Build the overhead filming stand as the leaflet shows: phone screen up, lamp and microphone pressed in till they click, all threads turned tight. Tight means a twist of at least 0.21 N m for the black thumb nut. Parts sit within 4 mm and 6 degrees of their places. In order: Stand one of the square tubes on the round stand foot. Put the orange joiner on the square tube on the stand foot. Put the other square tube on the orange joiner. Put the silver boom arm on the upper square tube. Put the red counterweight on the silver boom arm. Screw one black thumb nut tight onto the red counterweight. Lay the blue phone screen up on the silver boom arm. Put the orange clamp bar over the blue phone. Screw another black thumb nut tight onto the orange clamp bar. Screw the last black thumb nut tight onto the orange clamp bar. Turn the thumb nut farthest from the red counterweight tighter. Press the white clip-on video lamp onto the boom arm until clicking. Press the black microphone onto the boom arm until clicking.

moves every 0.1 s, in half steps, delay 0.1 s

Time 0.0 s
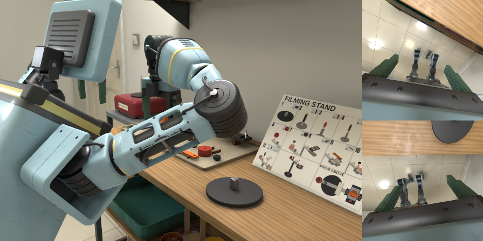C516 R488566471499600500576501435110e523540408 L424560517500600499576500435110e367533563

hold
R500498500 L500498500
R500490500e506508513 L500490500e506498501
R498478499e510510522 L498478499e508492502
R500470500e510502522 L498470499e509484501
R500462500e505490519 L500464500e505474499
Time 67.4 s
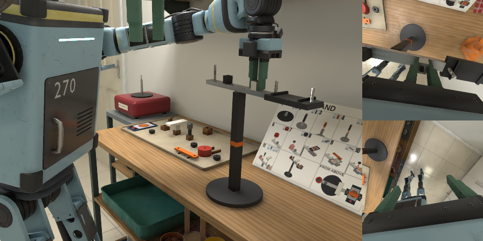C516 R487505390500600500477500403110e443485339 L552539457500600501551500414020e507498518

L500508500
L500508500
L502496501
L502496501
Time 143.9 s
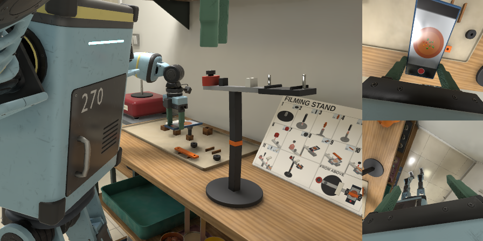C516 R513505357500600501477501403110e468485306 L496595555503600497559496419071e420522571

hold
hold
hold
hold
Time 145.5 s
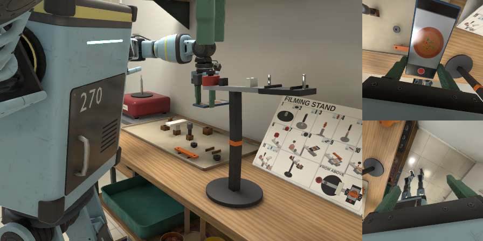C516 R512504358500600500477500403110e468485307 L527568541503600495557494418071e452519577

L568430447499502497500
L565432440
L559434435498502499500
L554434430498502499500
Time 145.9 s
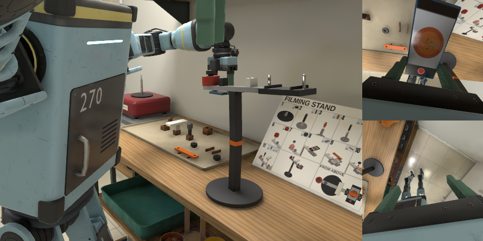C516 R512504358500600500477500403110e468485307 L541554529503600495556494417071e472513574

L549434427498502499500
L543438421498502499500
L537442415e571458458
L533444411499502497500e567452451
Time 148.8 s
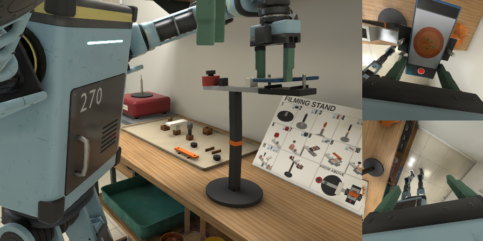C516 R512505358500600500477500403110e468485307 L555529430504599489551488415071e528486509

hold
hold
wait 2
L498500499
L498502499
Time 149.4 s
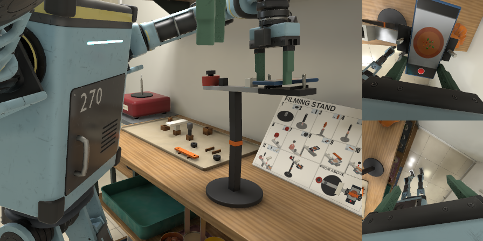C516 R512505358500600500477500403110e468485307 L555531430505599490551488415071e529486509

L498506499
L500508500
L500508500
L500508500
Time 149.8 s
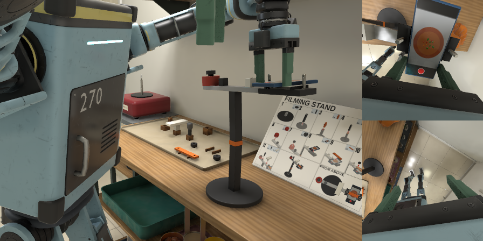C516 R512505358500600500477500403110e468485307 L555532430505599490551488415071e529487509

L500508500
L501508498
hold
L500502500
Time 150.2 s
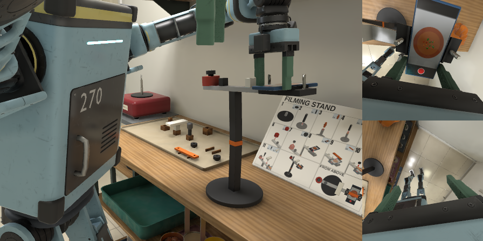C516 R512505358500600500477500403110e468485307 L555534430505599490551488415071e529488509

hold
hold
L503506495503500502500
L504512489507500504500
L506516485509500505500
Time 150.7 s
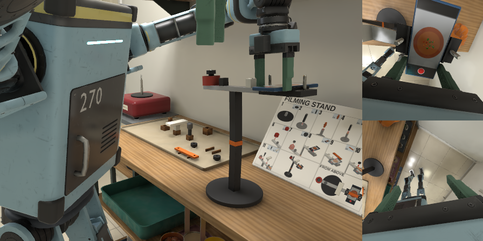C516 R512505359500600500477500403110e468485307 L555534429505599491551490414071e529488508

L508514486509500505500
L507514488509500505500
L506514490507500504517
L504510493
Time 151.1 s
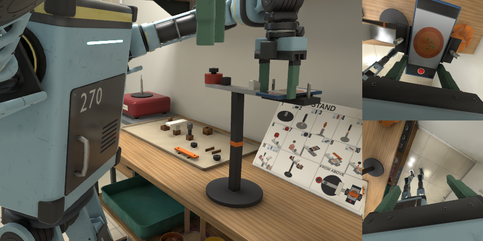C516 R512505358500600500477500403110e468485307 L557538426501600497551497414071e531489501

L501504498502500501500
L500500500
L500496500
L500476500
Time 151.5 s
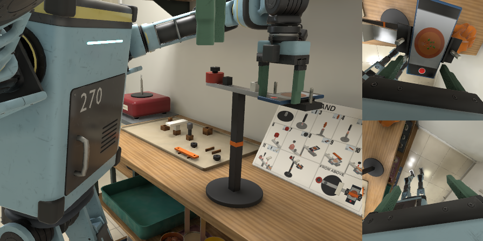C516 R512505358500600500477500403110e468485307 L557539426500600499551499414088e531490499

L501454503500502500500e492474498
L500438507500508500500e488466500
L502432520500516500500
L504432544500522500500
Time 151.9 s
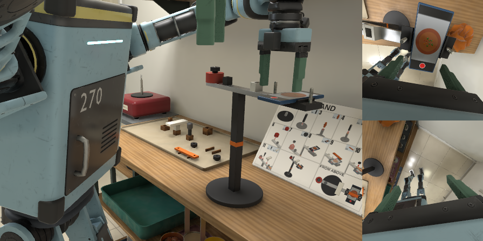C516 R512504358500600500477500403110e468485307 L558531426500600499549499413088e529485499

L509442572500526500500
L510464591500528500500
L508490602502526501491e485508582
L507510603502524501500e481514584
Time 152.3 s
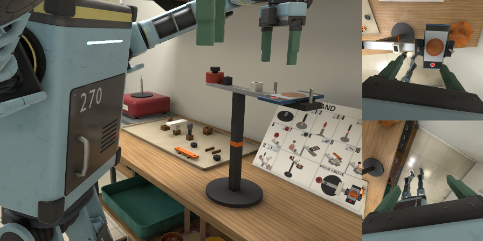C516 R512505358500600501477501403110e468485307 L559519440500600499532499405088e527482509

L508522602500522500491e479522585
L506530601500522500500e475526583
L503540599502520501493
L502544596502518501500
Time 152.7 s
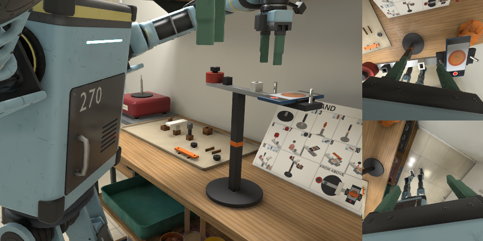C516 R512505358500600501477501403110e468485307 L561523462500600499515499401071e522487528

L501548593502518501492
L498550591500520500500
L495552592500520500492
L492556590502518501500
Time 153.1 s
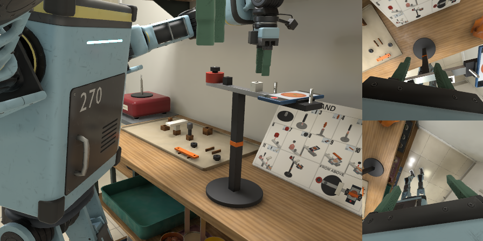C516 R512505358500600501477501403110e468485307 L561534485500600499498499400050e513497547

L491560587502518501493
L489562584500520500500e451530553
L485564582500520500500e445526551
L480564579500520500500
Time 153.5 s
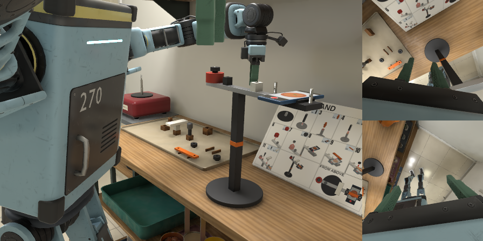C516 R512505358500600501477501403110e468485307 L560546501499600499486499401041e505502556

L477566577500520500500
L470572575502520501500
L468570572500520500500
L462570566500522500500
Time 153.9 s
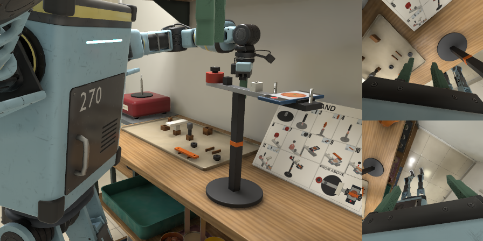C516 R512505358500600501477501403110e468485307 L554562520499600500469499405041e490510567

L457572563501522498500
L450574559501522498500
L446572554500524500500
L442572548500524500500
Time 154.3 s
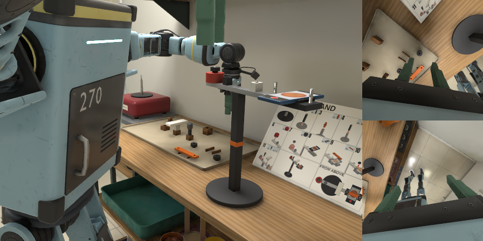C516 R512505358500600501477501403110e468485307 L546576532500600500455500410041e479513572

L438570543500524500500
L433570540502522501500e441506514
L431570536500522500500e441508510
L428568532500522500500e439504509
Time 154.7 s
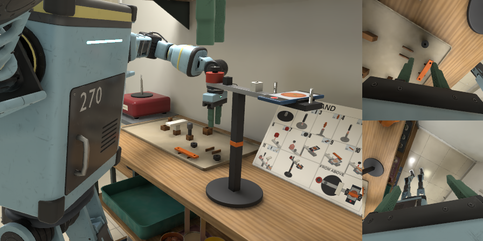C516 R512505358500600501477501403110e468485307 L532591542499600500440500420041e466514576

L426566531500522500500
L429562526500522500500
L433558524500520500500
L445548519500516500500
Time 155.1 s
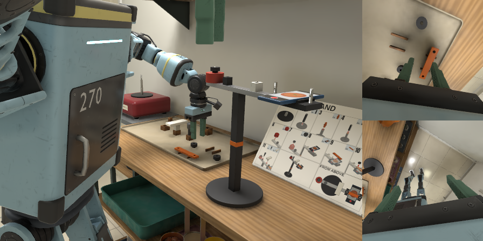C516 R512504358500600500477501403110e468485307 L517606549500600500428500431041e455514577

L456538516500512500500
L473522510500508500500
hold
L500500500
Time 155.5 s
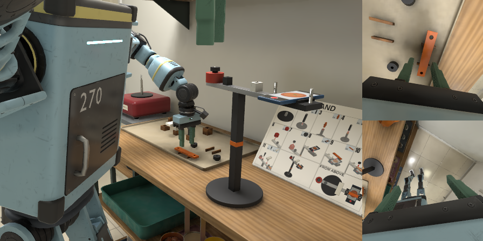C516 R512505358500600500477500403110e468485307 L507614552500600500421500438041e450513577

hold
L501500498500500500491
L501500491500498500500
L500500484e505510499
L501500487502498501500
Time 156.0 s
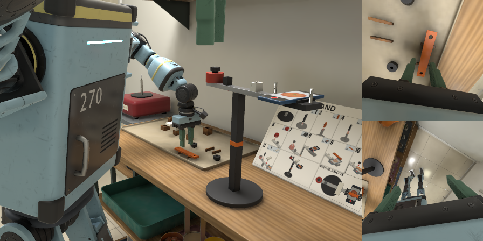C516 R512505358500600500477500403110e468485307 L507614551500600500422500438032e451513577

hold
hold
hold
L497514501498500499500
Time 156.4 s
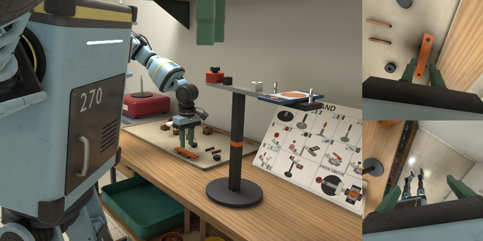C516 R512505358500600500477500403110e468485307 L507614550499600500422500437032e451514577

L497528501
L499536502
L500534500
L500520500
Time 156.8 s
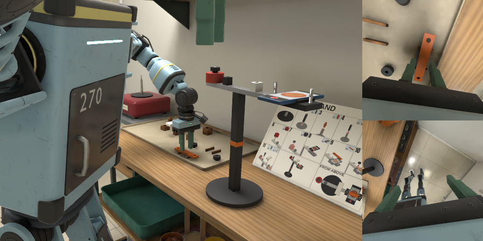C516 R512505358500600500477500403110e468485307 L507619550500600500422500437032e454514577

L500506500
hold
hold
L500500500500500500468
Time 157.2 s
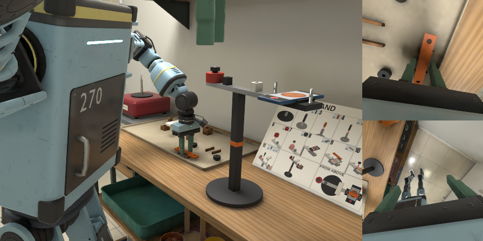C516 R512505358500600500477500403110e468485307 L507622550500600500422500437032e456514577

hold
hold
hold
L500496500
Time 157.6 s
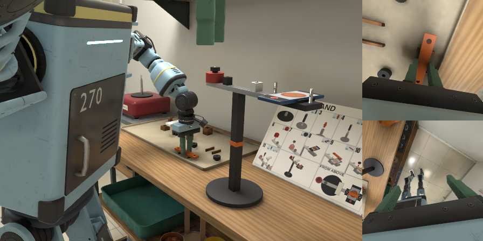C516 R512505358500600500477500403110e468485307 L507622550500600500422500437023e456514577

L501476498
L504454498
L512438495500502500500
L523428488
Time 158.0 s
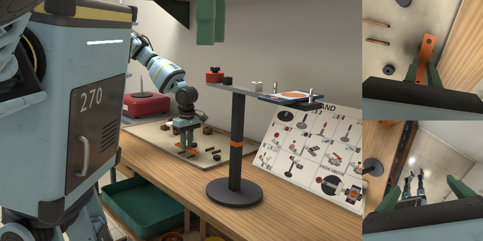C516 R512505358500600500477500403110e468485307 L508615549500600500422500437023e453514577

L543422478500502500500
L555422472499504502500
L566424466
L570428462500502500500
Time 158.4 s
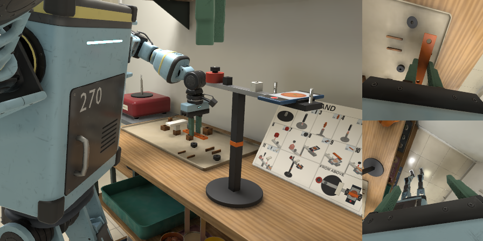C516 R512505358500600500477500403110e468485307 L517598544500600499420499439023e452513577

L572432459
L573434457500502500500
L573436454
L574436453500502500500
